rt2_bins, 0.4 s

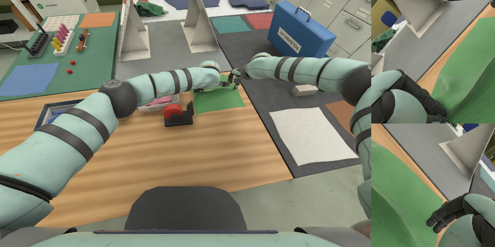R 665 -239 848, 0 0 -100, 97 23 0, 38, tips 13 14 104, 18 64 106, 3 65 105. L 609 -68 865, 2 1 -100, -98 -20 -3, 0, tips 12 -29 105, 17 -40 105, 4 -39 104. Base. Head 0 52. Camera 134 -2 1351, 51 0 -86, 0 -100 0

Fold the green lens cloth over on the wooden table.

0 128 128 120 128 128 128 135 128 128 128 128 128 128 128 128 128 128 128 128 128 128 128 255 128 128 128 128 128 128 128 128 128 128 128 128 128 128
